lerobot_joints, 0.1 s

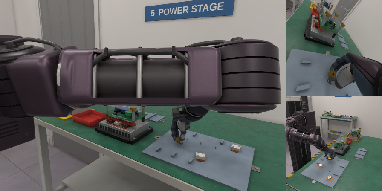R joints 103 68 -120 101 110 -38 -31, 486 -250 32, 0 0 -100, 63 78 0, 14, tips 11 24 104, 20 50 105, 6 52 105, -8 36 47, -18 35 43. Torso joints 564. Base. Camera -59 -476 324, 80 55 -24, 57 -82 2
{"j1.pos": 103.1, "j2.pos": 67.8, "j3.pos": -120.1, "j4.pos": 101.2, "j5.pos": 110.4, "j6.pos": -37.6, "j7.pos": -30.6, "grip.pos": 18, "thumb_x.pos": 11.2, "thumb_y.pos": 24.0, "thumb_z.pos": 104.1, "index_x.pos": 20.2, "index_y.pos": 49.9, "index_z.pos": 104.7, "middle_x.pos": 5.6, "middle_y.pos": 52.0, "middle_z.pos": 104.9, "ring_x.pos": -8.1, "ring_y.pos": 35.8, "ring_z.pos": 46.9, "little_x.pos": -18.3, "little_y.pos": 34.7, "little_z.pos": 42.7, "t1.pos": 564.2, "forward.pos": 0.0, "left.pos": 0.0, "turn_left.pos": 0.0}

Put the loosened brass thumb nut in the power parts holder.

{"j1.pos": 101.3, "j2.pos": 67.7, "j3.pos": -120.2, "j4.pos": 101.0, "j5.pos": 109.7, "j6.pos": -35.8, "j7.pos": -31.1, "grip.pos": 0, "thumb_x.pos": 11.2, "thumb_y.pos": 27.0, "thumb_z.pos": 104.1, "index_x.pos": 20.2, "index_y.pos": 49.0, "index_z.pos": 104.7, "middle_x.pos": 5.6, "middle_y.pos": 51.0, "middle_z.pos": 104.9, "ring_x.pos": -8.2, "ring_y.pos": 35.4, "ring_z.pos": 47.2, "little_x.pos": -17.7, "little_y.pos": 33.9, "little_z.pos": 43.4, "t1.pos": 564.2, "forward.pos": -0.1, "left.pos": -0.2, "turn_left.pos": 0.0}
